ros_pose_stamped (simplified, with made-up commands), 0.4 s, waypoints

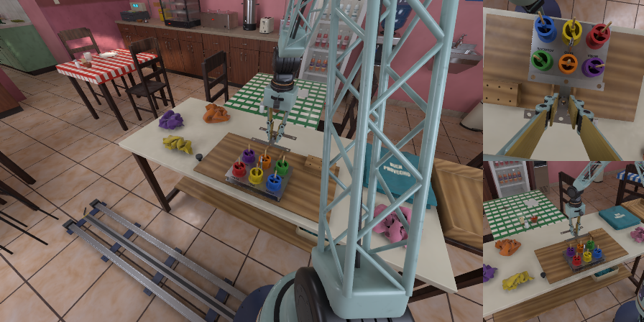R 669 -242 157, 1 -1 -100, 76 64 0, 27. Base. Head -22 44. Camera 56 179 700, 66 -27 -70, -38 -93 0
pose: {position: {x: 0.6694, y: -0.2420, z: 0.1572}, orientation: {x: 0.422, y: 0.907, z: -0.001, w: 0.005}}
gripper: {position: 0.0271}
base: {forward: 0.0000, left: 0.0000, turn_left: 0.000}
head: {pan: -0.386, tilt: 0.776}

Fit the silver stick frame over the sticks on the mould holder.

pose: {position: {x: 0.6121, y: -0.1739, z: 0.1910}, orientation: {x: 0.421, y: 0.907, z: -0.001, w: -0.002}}
gripper: {position: 0.0004}
base: {forward: 0.0003, left: 0.0002, turn_left: 0.000}
head: {pan: -0.384, tilt: 0.777}
